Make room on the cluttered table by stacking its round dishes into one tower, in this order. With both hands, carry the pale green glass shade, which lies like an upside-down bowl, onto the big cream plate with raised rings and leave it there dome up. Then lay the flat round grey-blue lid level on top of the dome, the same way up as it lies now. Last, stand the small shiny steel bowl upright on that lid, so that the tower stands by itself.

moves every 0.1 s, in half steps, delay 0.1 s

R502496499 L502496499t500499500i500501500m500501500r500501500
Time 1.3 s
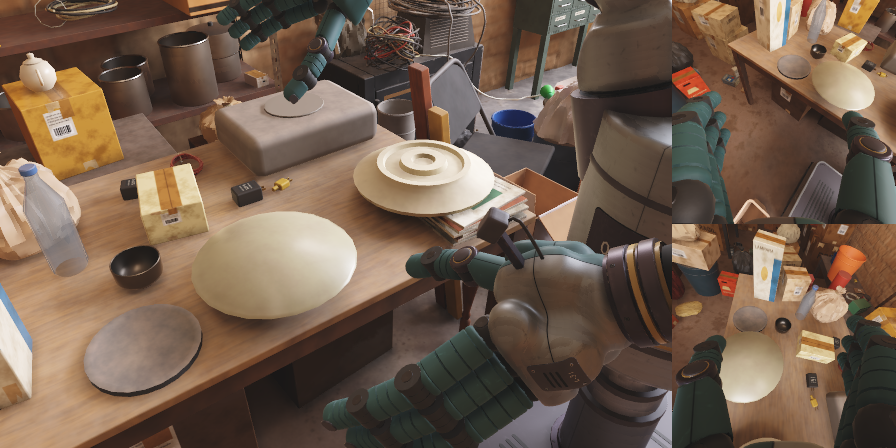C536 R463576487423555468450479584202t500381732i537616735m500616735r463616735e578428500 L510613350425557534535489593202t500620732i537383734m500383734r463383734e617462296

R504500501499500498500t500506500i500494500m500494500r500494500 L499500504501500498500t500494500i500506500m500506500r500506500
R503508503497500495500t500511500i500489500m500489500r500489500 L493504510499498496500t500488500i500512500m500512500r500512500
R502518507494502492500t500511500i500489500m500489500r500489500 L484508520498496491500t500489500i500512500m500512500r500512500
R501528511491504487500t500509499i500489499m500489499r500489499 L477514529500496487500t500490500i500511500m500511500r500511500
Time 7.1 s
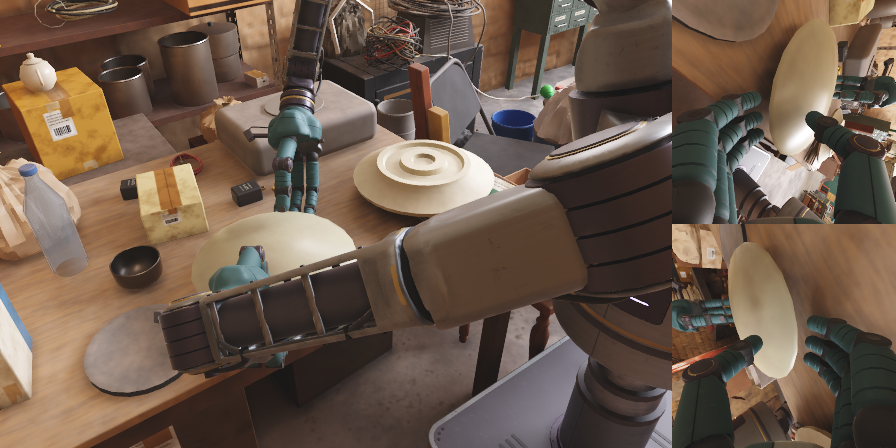C536 R462666497490564424508577564075t500447732i537550735m500550735r463550735e509509530 L456667422503564576503423564075t500553732i537450735m500450735r463450735e548556330

R500498485t500512500i500488500m500488500r500488500 L504498516t500488500i500512500m500512500r500512500
R499498489t500512500i500488500m500488500r500488500 L504498514t500488500i500512500m500512500r500512500
R500498492t500512500i500488500m500488500r500488500 L504498509t500488500i500513500m500512500r500512500
Rt500512500i500488500m500488500r500488500 Lt500488500i500513500m500500499r500512500
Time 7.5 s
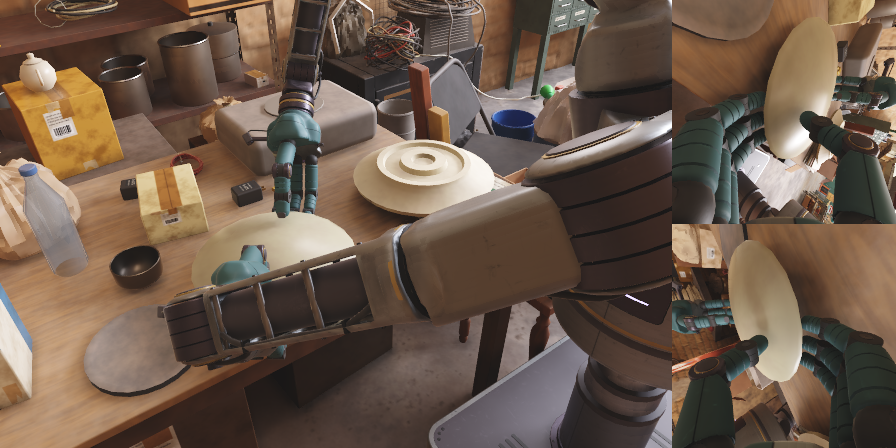C536 R462666495490564424508577564051t500459732i537538735m500538735r463538735e509509529 L456668425503564576503424564053t500541732i537462735m500460735r463462735e548556331

Rt500512500i500488500m500501500r500500499 Lt500488500i500500499m500499500r500499500
Rt500512500i500501499m500502499r500502499 Lt500488500i500497499
Rt500505500i500503499 Lt500495500m500499500
Rt500500499i500496499m500498500r500499500 Lt500500499i500503499m500501499r500503499
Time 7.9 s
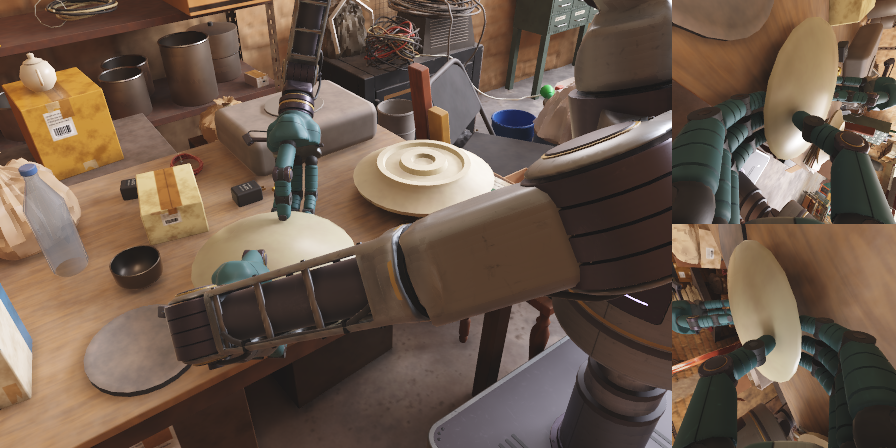C536 R462667495490565424509576564037t500472732i537534735m500537735r463536734e508509529 L456668425503564576503424564040t500528732i537463735m500460735r463462735e548556331

Rt500501498i500490498m500494499r500495499 Lt500498499i500507499m500505499r500507499
Rt500505498i500487498m500491499r500492499 Lt500494497i500509498m500507498r500509498
Rt500509497i500490498m500492498 Lt500491497i500509498m500508498r500509498
Rr500495499
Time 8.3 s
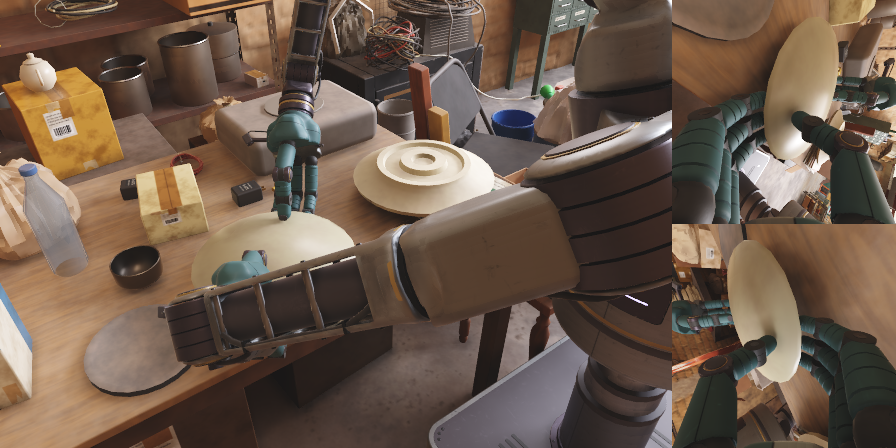C536 R462667495490565424509576564033t500473731i537531735m500534735r463533734e508509529 L456668425503564576503424564038t500527731i537465735m500461734r463464735e548556331

L503492503m500506499
Rt500506498
Ri500491497 Lt500494498r500508498
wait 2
R502482494 L503482503
R502470494 L503470503
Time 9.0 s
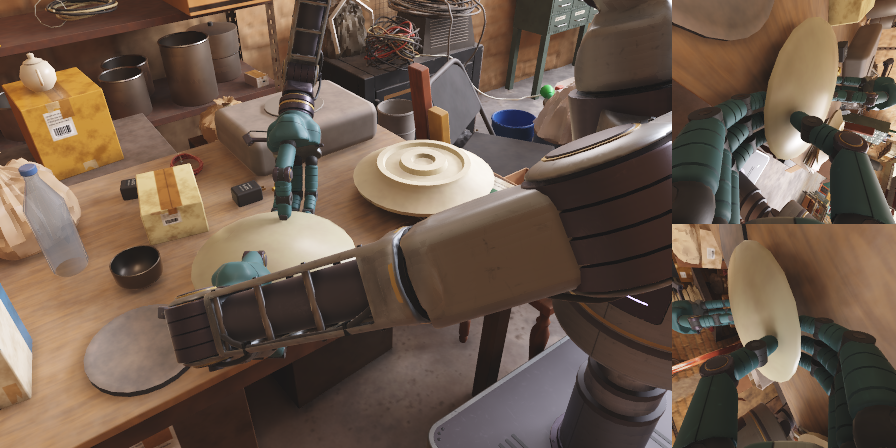C536 R462667495490564424509577564031t500475730i537531735m500534735r463533734e509509529 L456668425503564577503423564036t500526731i537465735m500462735r463464735e548557331

R502456494 L503454503
R504446495 L505444504
R505434497 L505432506500502500500
R508424500500500500500 L506422508
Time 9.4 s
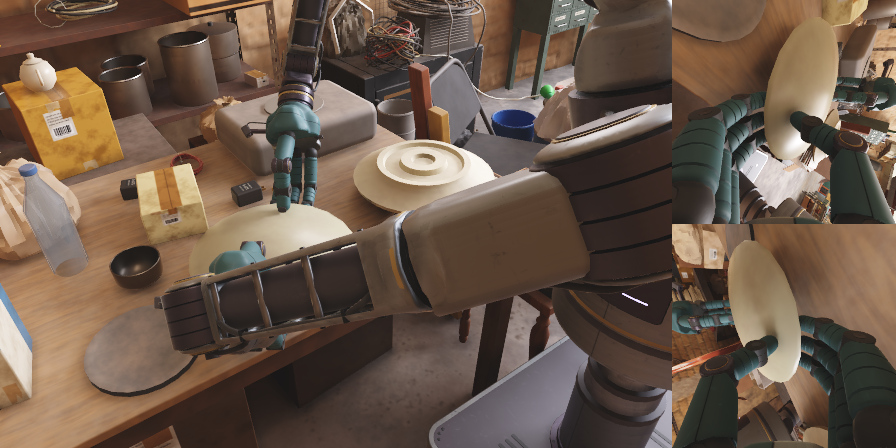C536 R462660495490564424509577564031t500475730i537531735m500534735r463533734e510503529 L456662425503564577503423564036t500526731i537465735m500461735r463464735e548551329

R517414505500502500500 L511410514500504500500
R528406510500504500500 L515404521500506500500
R548406522500508500500 L523404534500512500500e496446513
R565414534498512499500 L534410549500516500500e492458521
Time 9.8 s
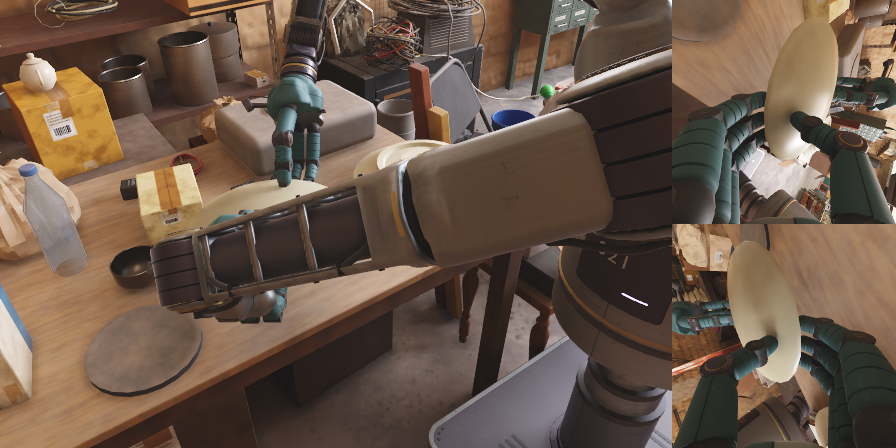C536 R465644497488565425510576564031t500475730i537531735m500534735r463533734e516488527 L458646427504564577504423564036t500526731i537465735m500461735r463464735e549538326

R583430545498516499500 L542428562500518500500
R595448553498518499500 L546446570500520500500
R601468554498518499500 L551466575501522498500
R603480555498520499500 L550478579500524500500
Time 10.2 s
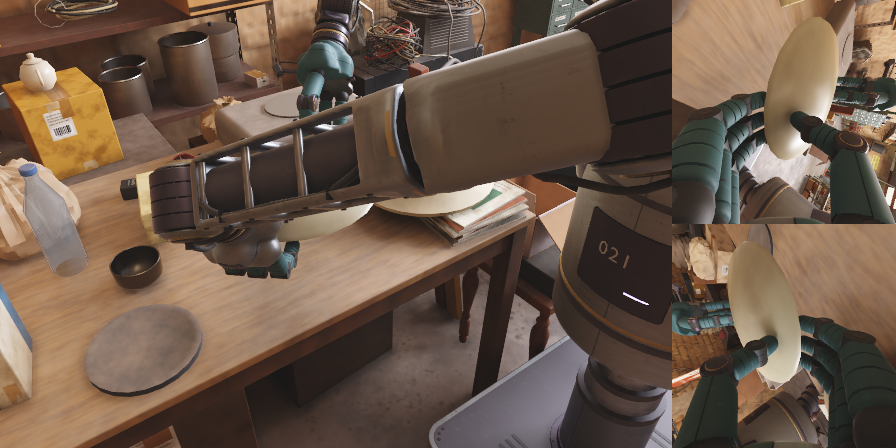C536 R480630506479565427517576563031t500475730i537531735m500534735r463534734e529473530 L465632437513564575512423563036t500525730i537465735m500461735r463464735e548530329

R605490554498520499500 L554488580500524500500
R606492552498520499500 L553490582500524500500
R608494552499520498500t500504499r500495499 L557492583500524500500e477512564
R608496552501522498500 L556492587500524500500e478516569
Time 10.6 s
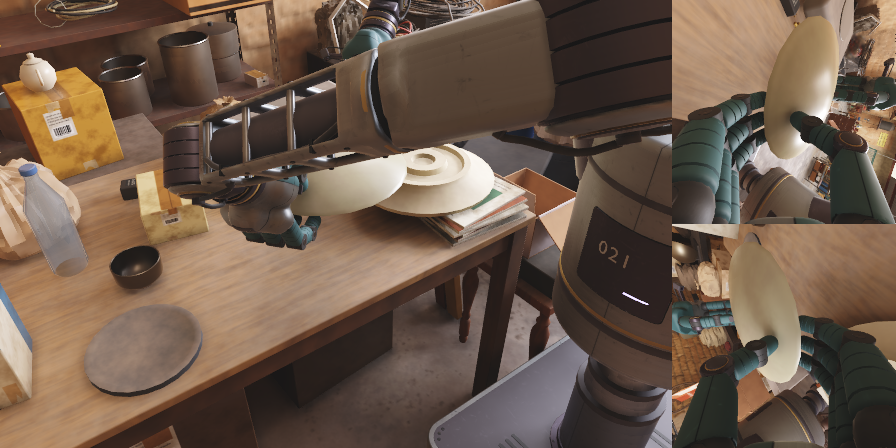C536 R501628518467564431526577558031t500475730i537531735m500534735r463533734e540469536 L475630453525564572521423560036t500525730i537465735m500461735r463464735e544529340

R608496552501520498500 L560494588500524500500
R608494550501520498500 L559492590500524500500
R606496550499522498500 L561494591500524500500
R606496550498522499500 L561492593500524500500
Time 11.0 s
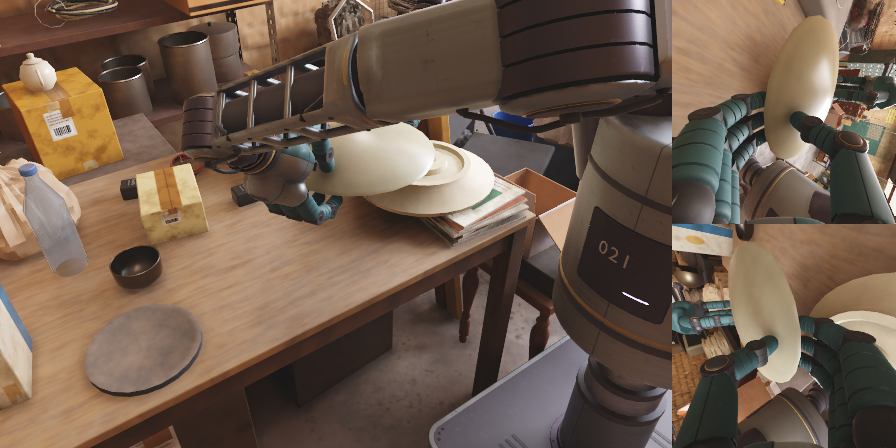C536 R522628531457564437536577553031t500475730i537531735m500534735r463533734e549469543 L486630470537564567531423556036t500525730i537465735m500461735r463464735e540530353

R609496548500522500500 L564494596499524502500t500496499m500507498
R607496548501522498500 L565494598499524502500e489514597
R606496545501522498500 L568494597500524500500e492522598
R602496544501522498500 L566494594500524500500e497518603
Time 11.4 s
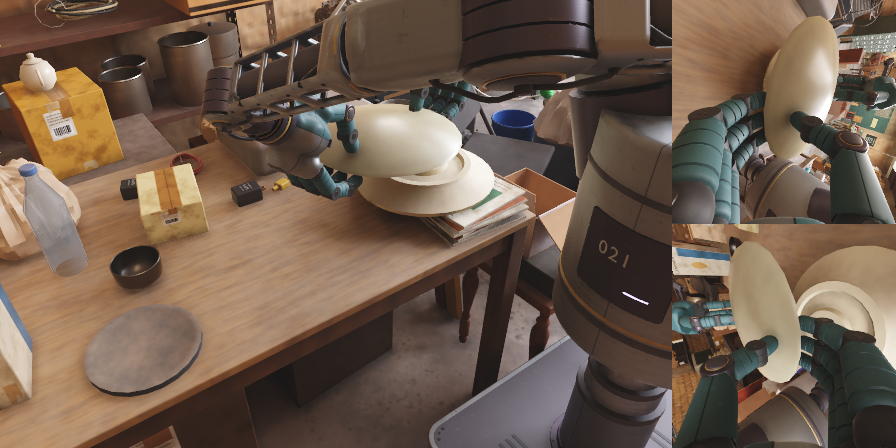C536 R544628542446564445544577546031t500475730i537531735m500534734r463533734e559472551 L498630489548564560540423550036t500525730i537465735m500462735r463464735e537532370

R594496542500520500500 L561494591499522502500e502512601
R585496537500518500500 L559494584499520502500e506514593
R573500529501516498500 L552498571500516500500
R558502523501514498500 L545500561500514500500
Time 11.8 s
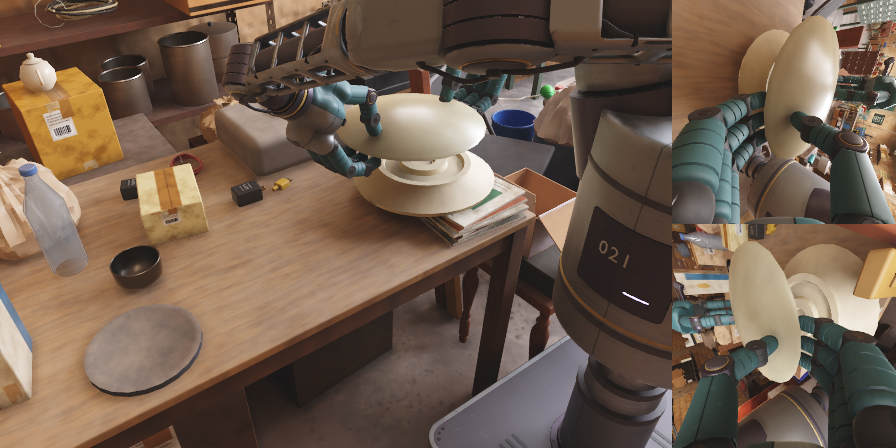C536 R563628552438564454551577539031t500475730i537531735m500534734r463533734e569477559 L510630506557564551547423543036t500526731i537465735m500462734r463464735e537535389

R540512514500510500500 L533510543499510502500
R527522508 L525520530499506502500
R512524501501502498500 L516522515
R502516499t500503499r500495498 L510516507502502501500
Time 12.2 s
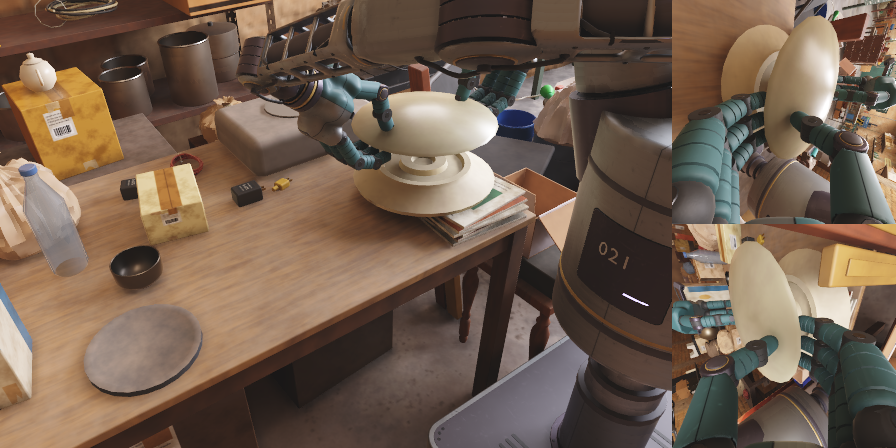C536 R573631557435564458553577535031t500475730i537531735m500534734r463533734e574483564 L516633515561564547550423540036t500526731i537465735m500462734r463464735e538539400

R499506496 L508506502
R499500496
hold
hold
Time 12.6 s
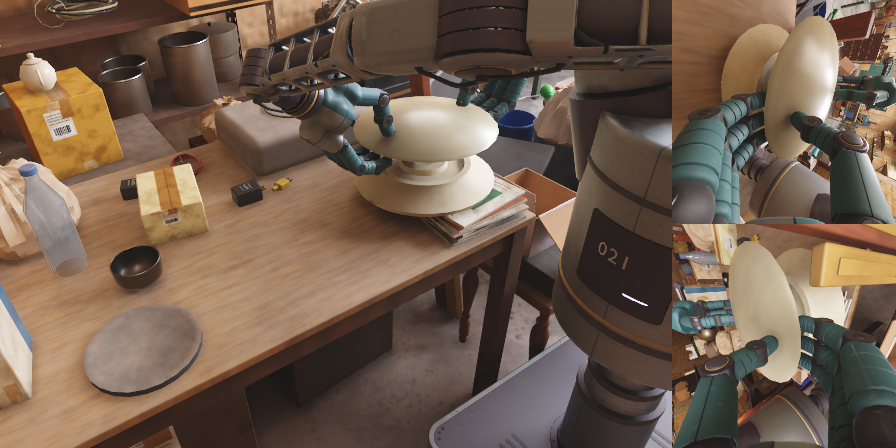C536 R573634557435564459554577534031t500475730i537531735m500534734r463533734e574485565 L516636516561563547550423539036t500526731i537465735m500462734r463464735e538542401

R499504496 L508500502
R499512496 L508508502
R500516494 L508514502
R500514494 L508512502498500499500
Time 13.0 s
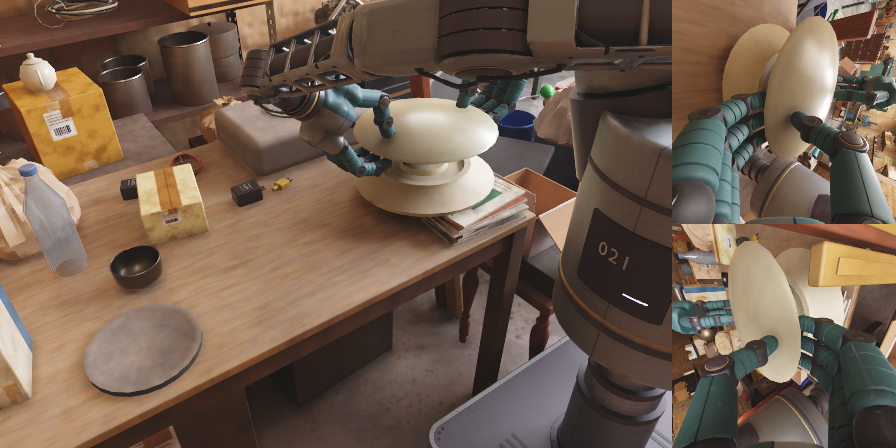C536 R573636557435564459554577534031t500475730i537531735m500534734r463533734e574487566 L516637516561564547550423539036t500526731i537465735m500462734r463464735e538542401

R498512493499500498500 L508510500
R497512495 L508510502
R497510497 L508510502
R499508498t500502500i500493498m500496499r500496499 L508508502t500497499i500506498m500505498r500506498
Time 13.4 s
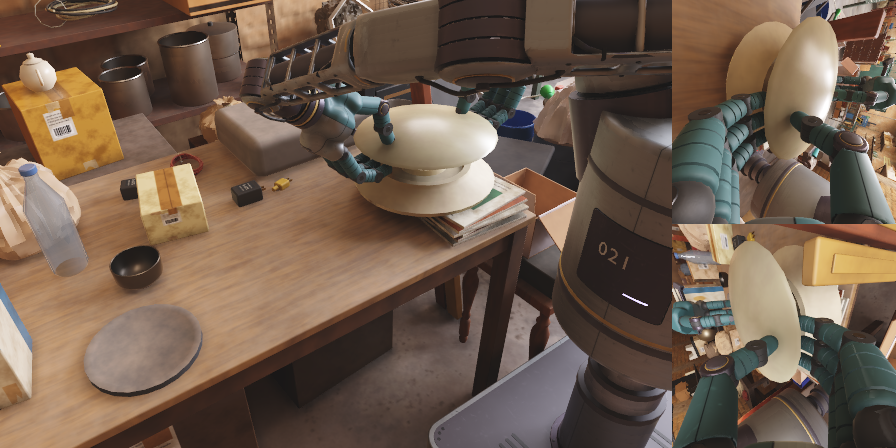C536 R573639557436564458555577533031t500475730i537531735m500534734r463533734e574490567 L516641516561564547550423540036t500526731i537465735m500462734r463464735e539545403

Rt500501500i500498500m500498500r500499500 L508500502t500499500i500502500m500502500r500502500
Rt500499500i500501500m500501500r500501500 L508494502t500501500i500499500m500499500r500499500
R499494496t500498500i500501500m500501500r500501500 Lt500502500i500499500m500499500r500499500
Rt500497500i500501499m500501499r500501499 Lt500503500i500499499m500499499r500499499
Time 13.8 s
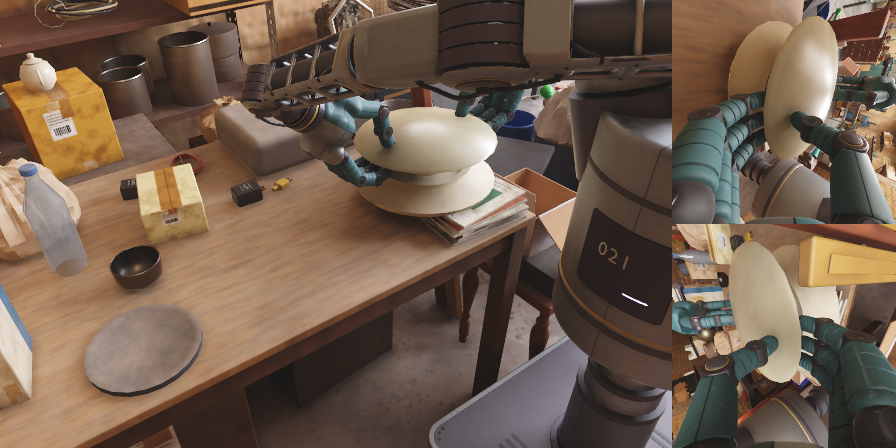C536 R573641557436564458555576534032t500475730i537533736m500536735r463535734e574491568 L516643516561564547550423540037t500525730i537463735m500460735r463463735e539546403

Rt500496500i500501499m500501499r500501499 Lt500504500i500499499m500499499r500499499
Rt500492500i500504499m500504499r500505499 Lt500508500i500497499m500496499r500496499
Rt500484501i500509499m500511500r500512500 Lt500517501i500491500m500490500r500490500
Rt500480502i500515499m500516500r500517501 Lt500520501i500486500m500485500r500486500
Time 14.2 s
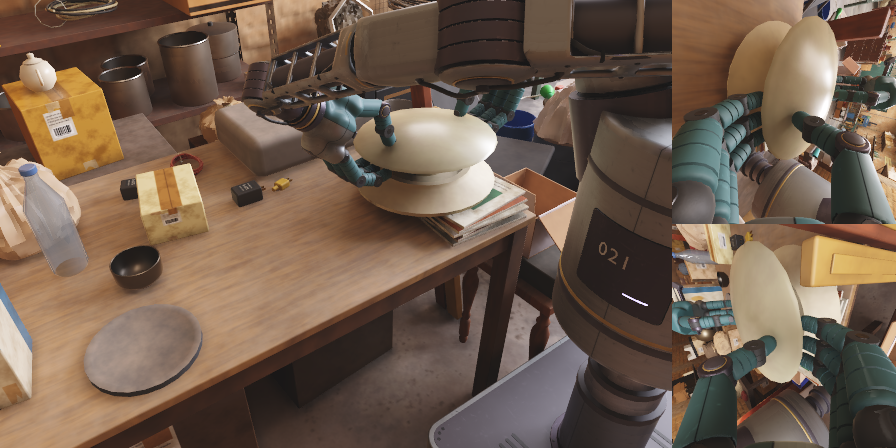C536 R573641557436565458555576534040t500471730i537536735m500539734r463538734e574490568 L516643516561564546550423540045t500530731i537459735m500456734r463459735e539545403

Rt500483501i500511500m500511500r500511501 Lt500516501i500487499m500486500r500488499
Ri500505500m500503500r500503501 L502496499i500495500m500495500r500496500
Rt500495500m500497500r500497500 Li500503500m500503500r500503500
R504498499m500496500r500496500 Lt500502500i500506500m500506500r500506500
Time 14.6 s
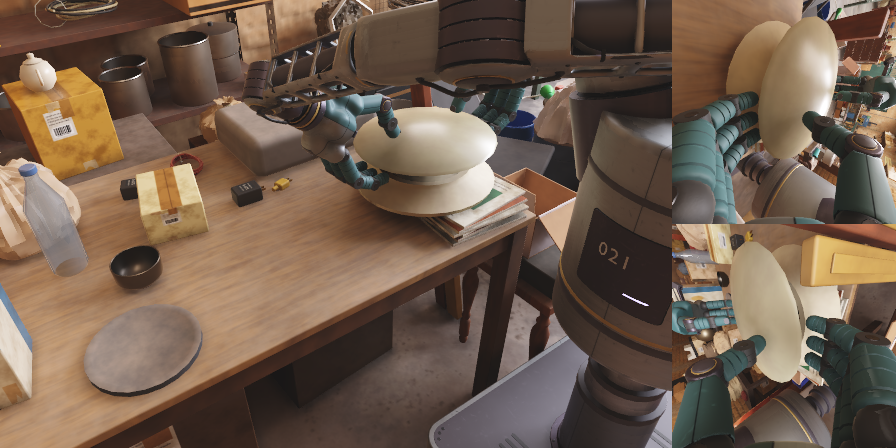C536 R573641556436565458555576534072t500452732i537549734m500552734r463552735e574490568 L517642516561564546550423540078t500548732i537445734m500442734r463446734e539545403

Li500505500m500507500
Li500503500m500506500
Lm500505500
hold
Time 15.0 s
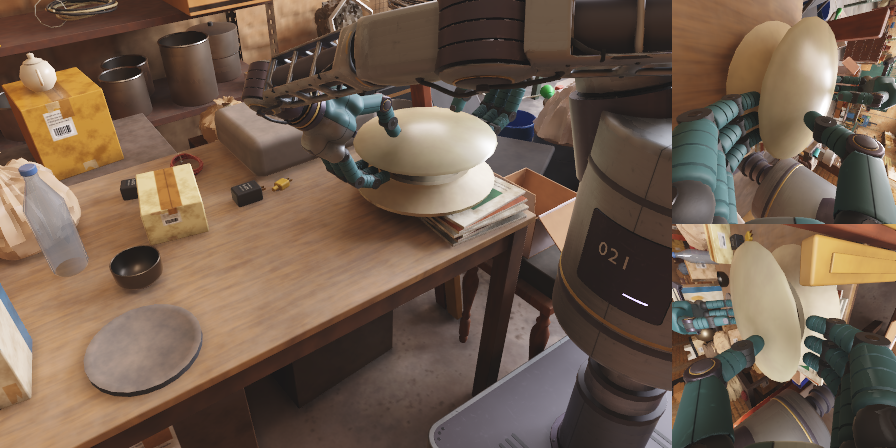C536 R573641556436565458555576534070t500450732i537548734m500549734r463548735e574491568 L517642516561564546550423540073t500550732i537451734m500449734r463451734e539545403

R508496502t500497500i500502500m500502500r500502500 L497494495t500503500i500498500m500499500r500498500
R520494510 L487492486
R534488518 L474488474
R545480525501498502500 L467484463
